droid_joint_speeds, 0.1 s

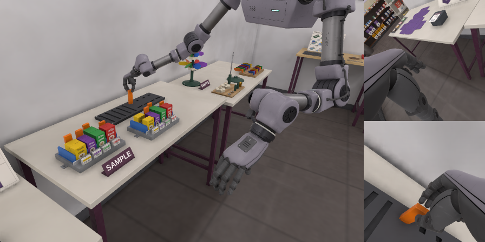R joints 19 28 40 -6 -38 61, 463 -640 112, 0 0 -100, 48 -88 0, 22, tips 14 28 124, 22 65 125, 5 66 126, -11 41 66, -27 38 59. L joints 0 21 100 19 -62 4, 487 386 220, 0 0 -100, -100 0 0, 96, tips 15 12 123, 26 -105 124, 5 -106 125, -16 -106 122, -40 -102 103. Torso joints 740. Base. Camera 863 748 660, -44 -76 -47, -88 48 4

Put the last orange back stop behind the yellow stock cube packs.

[0.00, 0.00, 0.00, 0.00, 0.00, 0.00, 0.78, 0.004, 0.020, -0.001, 0.001, -0.015, 0.000, 0.000, -0.025, -0.005, 0.000, 0.000, 0.000, 0.000, 0.000, 0.000, 0.00, 0.00, 0.00, 0.00, 0.00, 0.00, 0.00, 0.000, 0.000, 0.000, 0.000, 0.000, 0.000, 0.000, 0.000, 0.000, 0.000, 0.000, 0.000, 0.000, 0.000, 0.000, 0.000, 0.000, 0.000, 0.00]
